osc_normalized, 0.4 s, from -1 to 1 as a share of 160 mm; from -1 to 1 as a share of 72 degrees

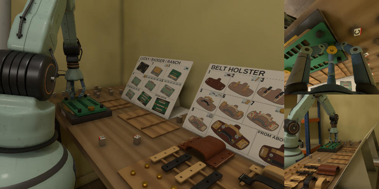R 213 422 59, 0 -1 -100, 88 48 0, 23, tips 0 -19 146, 18 9 146, -17 9 146. Base. Camera -66 -531 337, 59 76 -27, 80 -60 3

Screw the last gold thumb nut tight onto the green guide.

[-0.002, -0.005, -0.001, 0.001, 0.000, -0.711, 0.88, 0.000, 0.000, 0.000, 0.000, 0.000, 0.000, 0.000, 0.000, 0.000, 0.000, 0.000, 0.000]
